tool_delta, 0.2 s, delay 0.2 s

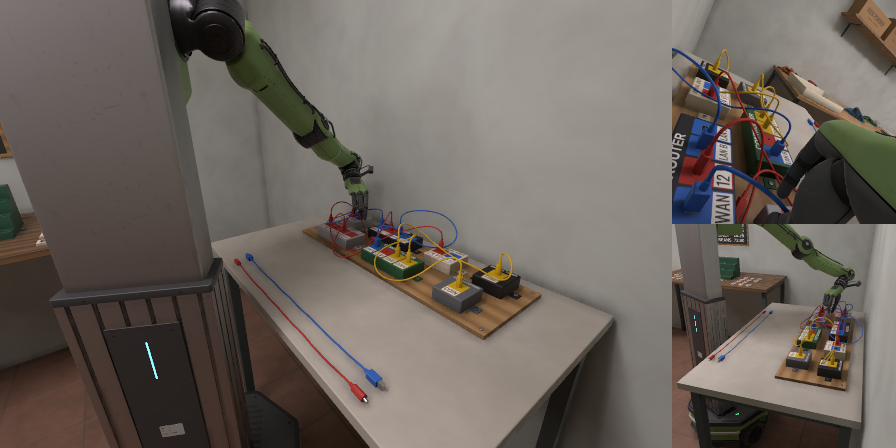R 85 359 1018, 8 96 -26, 12 -27 -96, 6, tips 15 32 124, 16 63 125, 6 44 74, -10 40 66. Base. Camera 1258, -1 36 93, 100 2 0

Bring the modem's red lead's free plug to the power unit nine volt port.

R510544486488492518503t500498500i499501500m500500500r500500501 B500500500
